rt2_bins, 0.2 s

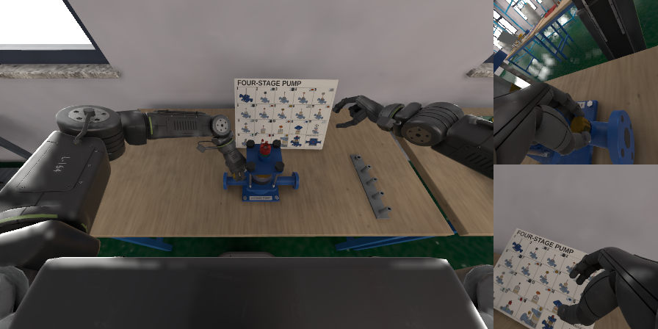R 518 -283 1092, 30 50 -81, 94 0 34, 38, tips 13 14 104, 20 65 105, 5 64 105, -8 34 55, -17 33 50. L 429 42 886, 0 0 -100, 77 64 0, 19, tips 14 -24 104, 20 -56 105, 6 -57 106, -8 -35 48, -18 -35 43. Base. Head 0 57. Camera 124 -1 1439, 54 0 -84, 0 -100 0

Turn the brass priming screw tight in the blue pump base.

0 128 128 128 128 128 128 134 128 128 128 128 128 128 128 128 128 128 128 128 128 128 128 128 128 128 128 129 118 242 127 130 128 128 127 128 128 128 128 128 127 127 128 128 128 128 128 128 128 128
